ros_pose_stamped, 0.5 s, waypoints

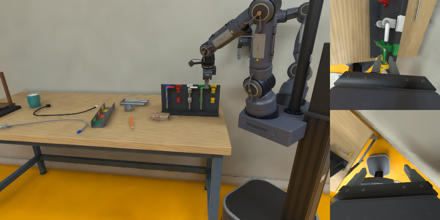R 412 -171 1151, 0 0 -100, 0 -100 0, 110. L 340 261 1039, 27 -26 -93, 67 -65 37, 21. Base. Camera -471 1102 1335, 77 -52 -36, -57 -82 -3
right_pose: {position: {x: 0.4121, y: -0.1706, z: 1.1509}, orientation: {x: -1.000, y: 0.001, z: 0.001, w: 0.000}}
right_gripper: {position: 0.1100}
left_pose: {position: {x: 0.3405, y: 0.2611, z: 1.0393}, orientation: {x: 0.904, y: 0.383, z: 0.074, w: 0.176}}
left_gripper: {position: 0.0207}
base: {forward: 0.0000, left: 0.0000, turn_left: 0.000}

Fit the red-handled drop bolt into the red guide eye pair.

right_pose: {position: {x: 0.4120, y: -0.1703, z: 1.1508}, orientation: {x: -1.000, y: 0.001, z: 0.001, w: 0.000}}
left_pose: {position: {x: 0.3987, y: 0.3331, z: 1.0584}, orientation: {x: 0.904, y: 0.383, z: 0.073, w: 0.176}}
